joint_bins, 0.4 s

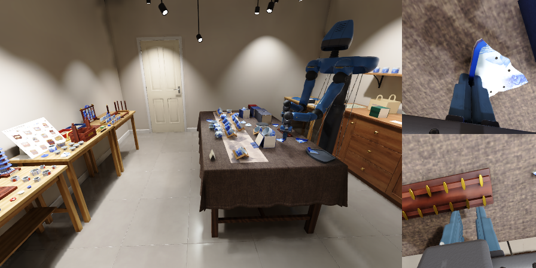R joints -31 5 108 0 -113 30, 405 -25 872, 0 0 -100, 0 -100 0, 22. L joints 14 23 77 0 -100 -141, 562 333 840, 0 0 -100, 80 -60 0, 5. Torso joints 700. Base. Camera 1357 1831 1504, -1 -93 -37, -100 2 -3

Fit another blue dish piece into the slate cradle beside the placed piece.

128 128 128 128 128 128 59 162 100 173 130 108 226 0 128 128 128 128
